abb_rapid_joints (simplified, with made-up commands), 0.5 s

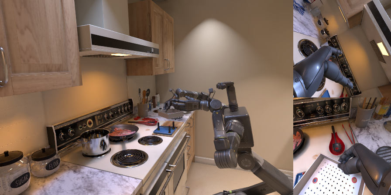R joints 125 32 -93 81 -95 69 -82, 651 -87 151, 15 58 -80, 86 -48 -19, 0, tips 15 40 124, 21 51 124, 5 51 125, -12 51 121, -27 49 109. L joints 39 75 39 136 62 -78 138, 396 372 354, 83 -53 17, -55 -83 11, 96, tips 15 12 123, 21 -106 124, 4 -106 125, -13 -107 122, -28 -104 102. Torso joints 170. Base. Camera 117 1536 567, 40 -90 -16, -91 -40 -4
T_ROB_R: MoveAbsJ [125.1,31.7,-92.9,81.4,-95.2,69.5,-82.4], v10, fine, tool0;
T_ROB_R: g_MoveTo 0.0;
T_ROB_R: Set_thumb [15.4,39.7,123.7];
T_ROB_R: Set_index [20.8,51.4,124.3];
T_ROB_R: Set_middle [4.7,51.4,124.9];
T_ROB_R: Set_ring [-12.4,50.5,121.2];
T_ROB_R: Set_little [-27.2,48.6,108.9];
T_ROB_L: MoveAbsJ [38.9,74.9,38.6,135.6,61.5,-78.3,138.0], v10, fine, tool0;
T_ROB_L: g_MoveTo 96.0;
T_ROB_L: Set_thumb [15.0,12.0,123.1];
T_ROB_L: Set_index [21.1,-105.6,124.2];
T_ROB_L: Set_middle [4.0,-106.2,125.3];
T_ROB_L: Set_ring [-12.6,-106.9,121.5];
T_ROB_L: Set_little [-28.2,-104.4,102.2];
Set_torso [170.1];
Set_base [0.0,0.0,0.0];

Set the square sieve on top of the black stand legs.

T_ROB_R: MoveAbsJ [130.0,23.0,-96.8,85.0,-101.2,81.5,-51.9], v80, fine, tool0;
T_ROB_R: Set_thumb [23.0,86.2,91.3];
T_ROB_R: Set_index [18.9,27.6,110.7];
T_ROB_R: Set_middle [5.1,36.4,116.2];
T_ROB_R: Set_ring [-11.4,44.9,118.5];
T_ROB_R: Set_little [-26.2,48.6,108.4];
Set_base [-0.1,-0.1,0.0];
